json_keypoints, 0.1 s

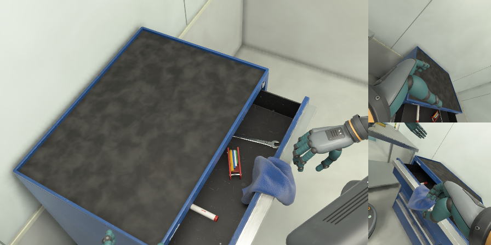R 201 -344 890, 19 27 -94, 81 50 31, 38, tips 15 21 124, 21 73 126, 4 73 125, -12 74 122, -28 75 109. L 445 78 1040, 21 -97 -9, -97 -22 13, 96, tips 15 12 123, 21 -106 124, 4 -106 125, -13 -107 122, -28 -104 102. Camera 147 239 1845, 36 -47 -81, -86 -50 -9
{"right": {"points": [177.7, -375.4, 1003.2, 177.5, -358.0, 881.0, 223.9, -329.0, 898.6], "thumb": [15.4, 20.6, 124.1], "index": [21.4, 73.1, 125.6], "middle": [4.0, 73.2, 124.9], "ring": [-12.4, 73.6, 121.6], "little": [-27.7, 75.3, 108.9]}, "left": {"points": [419.2, 195.0, 1050.0, 388.8, 65.3, 1047.1, 500.9, 91.2, 1032.3], "thumb": [15.0, 12.0, 123.1], "index": [21.1, -105.6, 124.2], "middle": [4.0, -106.2, 125.3], "ring": [-12.6, -106.9, 121.5], "little": [-28.2, -104.4, 102.2]}}

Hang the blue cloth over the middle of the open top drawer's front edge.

{"right": {"points": [194.0, -413.8, 1028.6, 192.7, -394.9, 906.6, 241.4, -368.9, 923.8], "thumb": [15.3, 20.6, 124.1], "index": [21.4, 73.0, 125.7], "middle": [3.9, 73.3, 124.9], "ring": [-12.3, 73.2, 121.5], "little": [-27.6, 75.4, 108.9]}, "left": {"points": [419.5, 194.4, 1049.8, 389.1, 64.6, 1047.0, 501.2, 90.5, 1032.3]}}
